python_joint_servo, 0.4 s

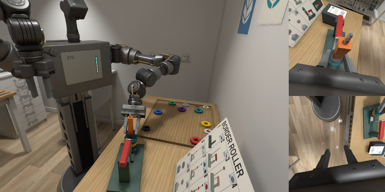R joints 150 40 -118 135 -67 40 -130, 360 -260 1153, 0 0 -100, 74 67 0, 45. L joints 85 28 -97 120 -41 -34 -68, 521 9 946, 45 -58 -68, -79 -62 0, 40. Torso joints 725. Camera 992 -359 1377, -66 63 -40, 69 73 1
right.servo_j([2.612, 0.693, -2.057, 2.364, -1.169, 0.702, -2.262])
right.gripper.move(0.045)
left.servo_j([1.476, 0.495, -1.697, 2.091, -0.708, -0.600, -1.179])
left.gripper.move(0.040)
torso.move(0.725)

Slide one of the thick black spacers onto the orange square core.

left.servo_j([1.445, 0.498, -1.702, 2.080, -0.681, -0.613, -1.218])
left.gripper.move(0.031)
